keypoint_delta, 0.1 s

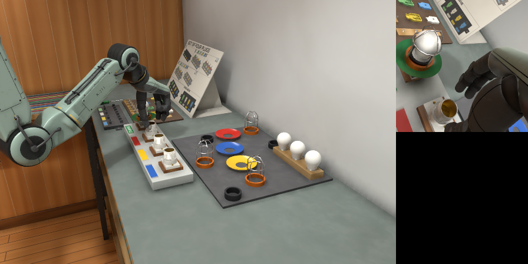R -161 407 1073, 0 100 0, 56 0 83, 53, tips 19 20 149, 31 92 150, 8 93 150, -13 48 79. Base. Camera 512, -1 39 92, 100 3 0

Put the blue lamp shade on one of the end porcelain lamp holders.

R547498489484499488517499511t500489500i500511500m500511500r500500501 B500500500
